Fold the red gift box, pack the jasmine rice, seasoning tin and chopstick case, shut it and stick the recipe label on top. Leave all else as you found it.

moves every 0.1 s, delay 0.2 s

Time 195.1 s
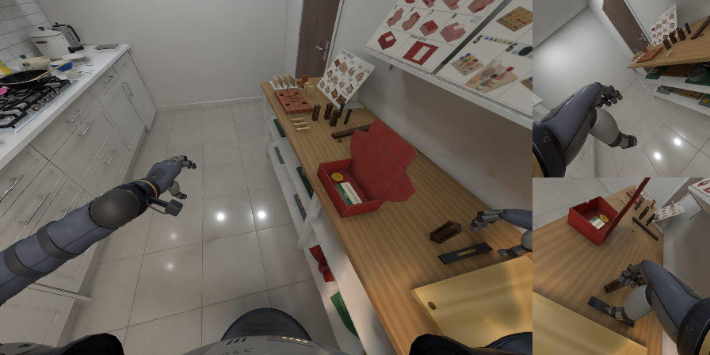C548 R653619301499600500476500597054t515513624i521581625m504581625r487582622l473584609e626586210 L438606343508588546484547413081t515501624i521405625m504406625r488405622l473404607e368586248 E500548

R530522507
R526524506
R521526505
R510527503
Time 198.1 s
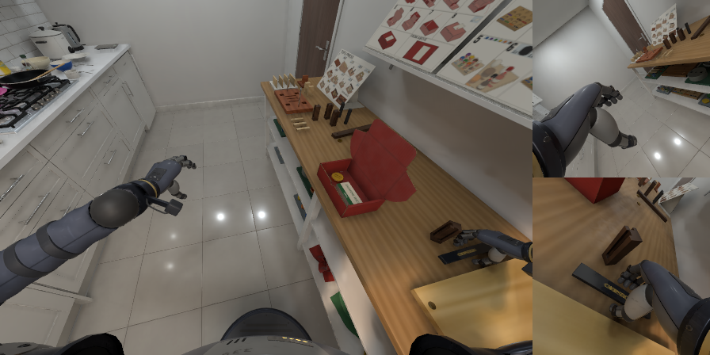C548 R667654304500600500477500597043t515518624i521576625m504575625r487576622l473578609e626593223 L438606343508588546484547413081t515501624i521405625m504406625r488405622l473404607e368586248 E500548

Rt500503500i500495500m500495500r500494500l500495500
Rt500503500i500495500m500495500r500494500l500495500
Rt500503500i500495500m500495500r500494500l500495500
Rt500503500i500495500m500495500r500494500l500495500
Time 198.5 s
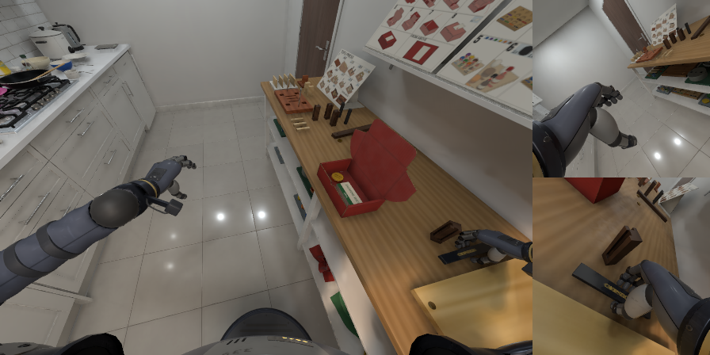C548 R667654304500600500477500597030t515523624i521569625m504568625r487568622l473570609e626593223 L438606343508588546484547413081t515501624i521405625m504406625r488405622l473404607e368586248 E500548

Rt500504500i500495500m500495500r500494500l500495500
Rt500499500i500495500m500495500r500499500l500495500
Rt500506499i500497499m500499499r500498499l500496500
Rt501520495i499492497m500497498r501496499
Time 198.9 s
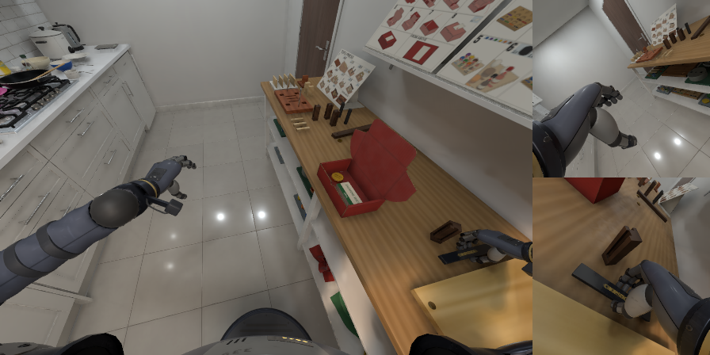C548 R668654304500600500477500597025t515523625i521564626m504563626r487563622l472564609e626593223 L438606343508588546484547413081t515501624i521405625m504406625r488405622l473404607e368586248 E500548

Rt503532489i499487495m500494497r501495498
Rt503534487i499484494m500492497
Ri500481493m501490496r500495498l500498500
hold
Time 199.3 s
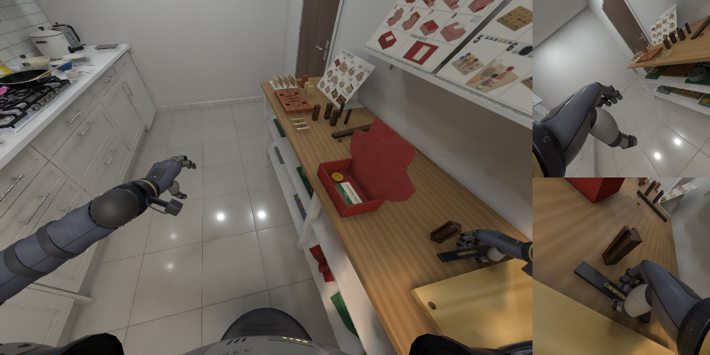C548 R667654304500600500477500597022t517527624i520564625m504563625r488562621l472562609e626593223 L438606343508588546484547413081t515501624i521405625m504406625r488405622l473404607e368586248 E500548

Rt501531488
Rm500491497
hold
hold
hold
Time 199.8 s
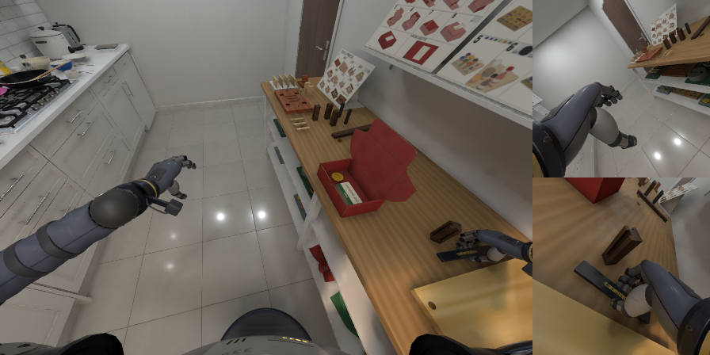C548 R667654304500600500477500597021t517527624i522564625m504563625r487562621l472560609e626593223 L438606343508588546484547413081t515501624i521405625m504406625r488405622l473404607e368586248 E500548

hold
Rt500532487
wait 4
R500489500
R500477500t499531488
R500467499
R500461497
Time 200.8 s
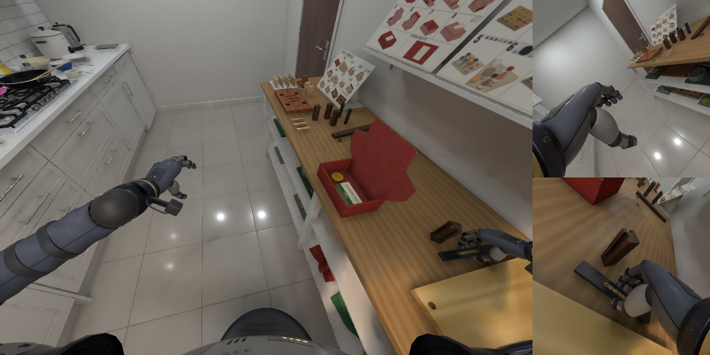C548 R667649304500600500477500597022t517527624i522564625m504563625r487562621l472560609e627591221 L438606343508588546484547413081t515501624i521405625m504406625r488405622l473404607e368586248 E500548

R499456495
R495455493
R481459490
R467464488e493499475
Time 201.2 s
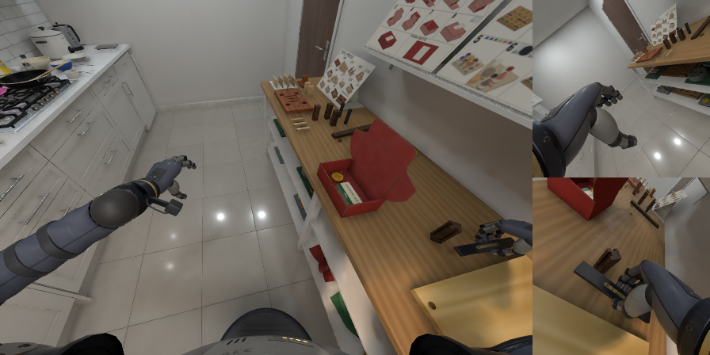C548 R667631302500600500477500597022t516527624i522564625m504563625r487562621l472560609e628586217 L438606343508588546484547413081t515501624i521405625m504406625r488405622l473404607e368586248 E500548

R458469486e490502473
R452473486e488505474
R447480486
R444486487
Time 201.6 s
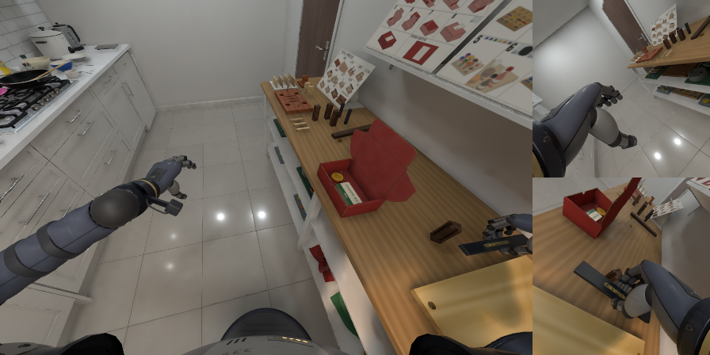C548 R650617297501600500478500597022t516527624i522564625m504563625r487562621l472560609e624587205 L438606343508588546484547413081t515501624i521405625m504406625r488405622l473404607e368586248 E500548

R443489488
R442491488
R441491489t498532488m501490496e488504484
R442491491
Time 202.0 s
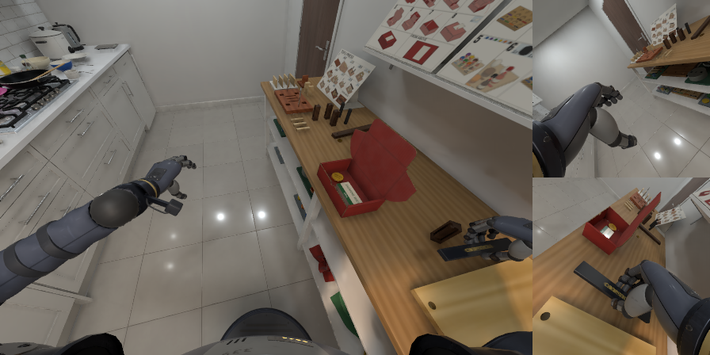C548 R625611291501600500478500597022t516527624i522564625m504563625r487562621l472560609e617591197 L438606343508588546484547413081t515501624i521405625m504406625r488405622l473404607e368586248 E500548

R445491499502500501500
R449493510504500502500
R459496528506501503500
R467498543508501503500
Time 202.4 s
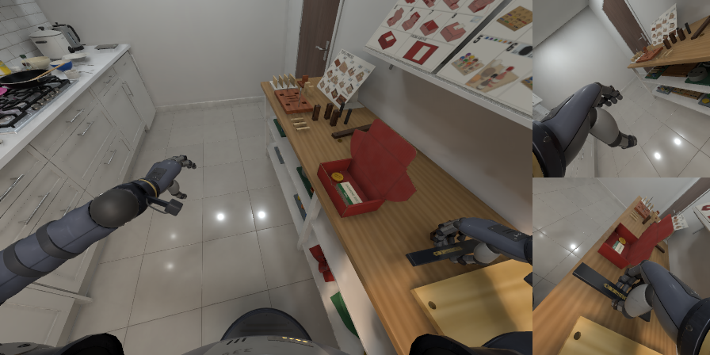C548 R602608291500600503478497597022t515526624i522563625m504563625r487562622l472560609e615592195 L438605343508588546484547413081t515501624i521405625m504406625r488405622l473404607e368586248 E500548

R468500551511501502500
R465501552513501502500
R461500548513501503500t501533487r501495498
R459498543513502503500
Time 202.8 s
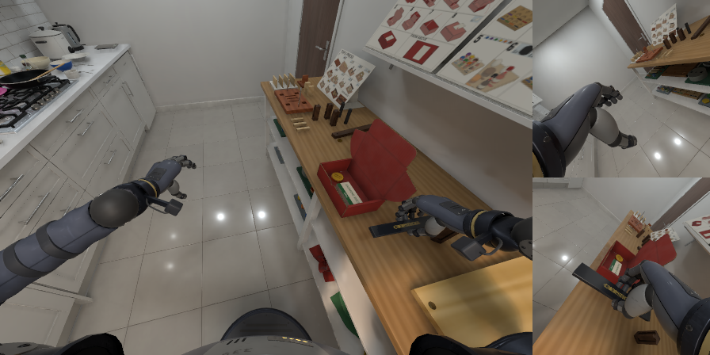C548 R586608312497598518480482596022t515526624i522563625m504563625r487563622l472560609e624590211 L438605343508588546484547413081t515501624i521405625m504406625r488405622l473404607e368586248 E500548

R459497538513502503500e503508546
R460496536513501503500e490525544
R463497541514501503500
R468499543513502503500
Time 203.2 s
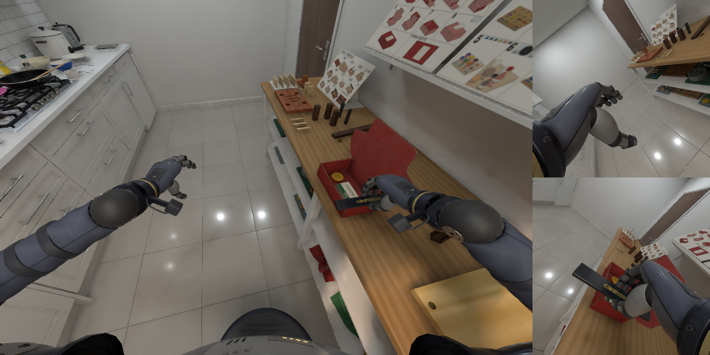C548 R569606329494593535483465592022t515526624i522563625m504563625r488563622l472560609e626594231 L438606343508588546484547413081t515501624i521405625m504406625r488405622l473404607e368586248 E500548

R480500529508501502500
R493500511
R500500501
hold
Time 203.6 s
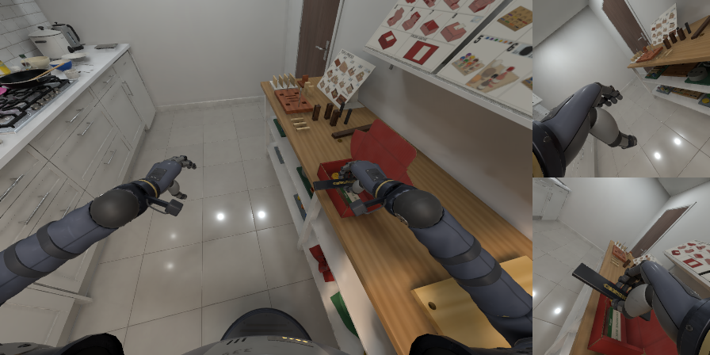C548 R560606342492589546485453587022t515526624i522563625m504563625r488563622l472560609e618605242 L438606342508588546484547413081t515501624i521405625m504406625r488405622l473404607e368586247 E500548

hold
hold
R500501502t502533487
hold
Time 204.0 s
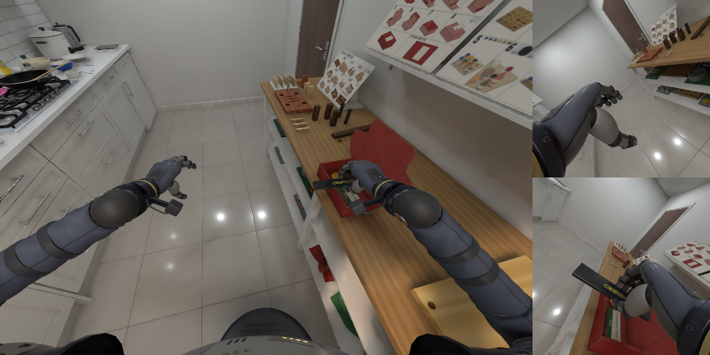C548 R560606342492588546485453587022t515526624i522563625m504563625r488563622l472560609e618605243 L438606343508588546484547413081t515501624i521405625m504406625r488405622l473404607e368586248 E500548

R500500500
hold
hold
hold
B500500507
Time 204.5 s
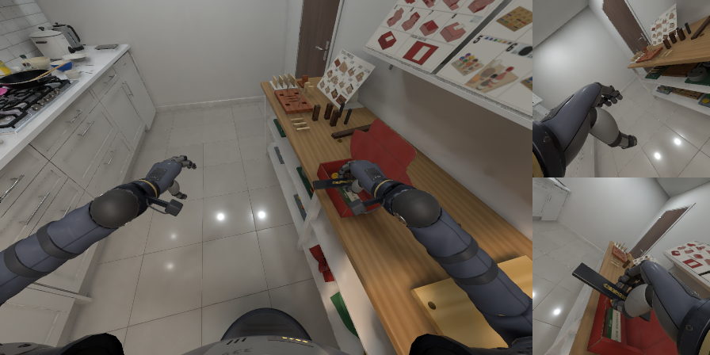C548 R560606342492588546485453587022t515526624i522563625m504563625r488563621l472560609e617606243 L438606343508588546484547413081t515501624i521405625m504406625r488405622l473404607e368586248 E500548

B500500520
R499500500 B500500535
L498500499 B500500547
R498499501 B500500558
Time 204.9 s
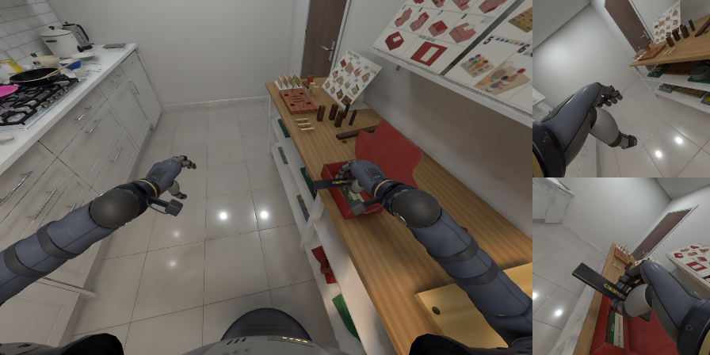C548 R560606342492588546485453587022t515526624i522563625m504563625r488563621l472560609e617606243 L438606343508588546484547413081t515501624i521405625m504406625r488405622l473404607e368586248 E500548

Rt503533487 B500500567
B500500572
L499500499 B500500574
R499500500 B500500574
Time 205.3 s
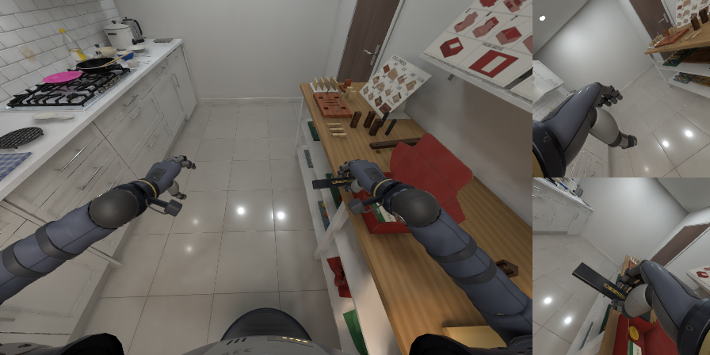C548 R560606343492588546485453587022t516527624i522563625m504563625r488562621l472560609e617606243 L438606342508588546484547413081t515501624i521405625m504406625r488405622l473404607e368586247 E500548

B500500571
B500500564
R501499499 B500500555
B500500545
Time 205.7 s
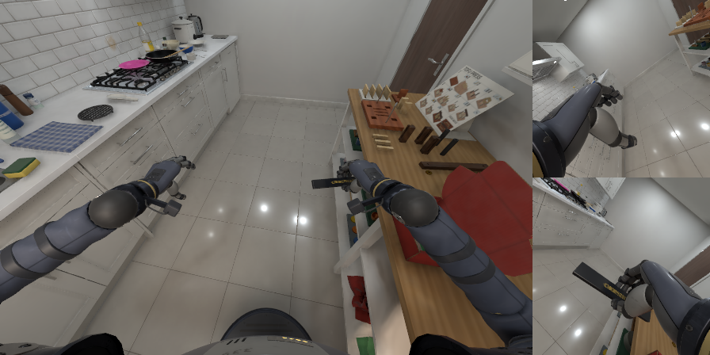C548 R560606343492588546485453587022t516527624i522563625m504563625r488562621l472560609e617606244 L438606342509588546484547413081t515501624i521405625m504406625r488405622l473404607e368585247 E500548

L502500501 B500500532
R501500500 B500500518
R502500500 B501500505
L501499500 B506500500
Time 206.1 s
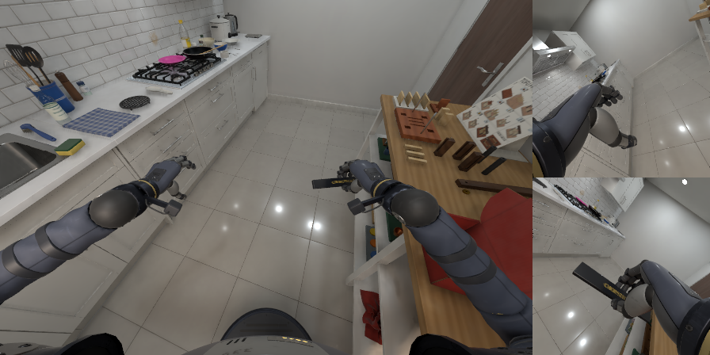C548 R560606343492588546485453587022t516527624i522563625m504563625r488562621l472560609e617606244 L438606343509588546484547413081t515501624i521405625m504406625r488405622l473404607e368586248 E500548

B514500499
R500501501 B522500499
B530500499
L500502503 B537500500
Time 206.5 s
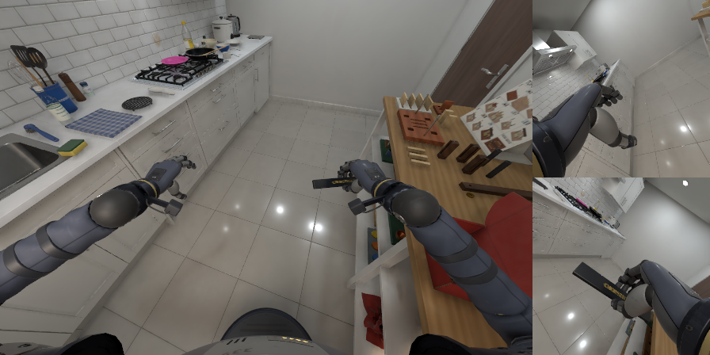C548 R560606343492588546485453587022t516527624i522563625m504563625r488562621l472560609e617606244 L438605343508588546484547413081t515501624i521405625m504406625r488405622l473404607e368586249 E500548

B544500500
B550500500
B555500499
R500501502 B560500499
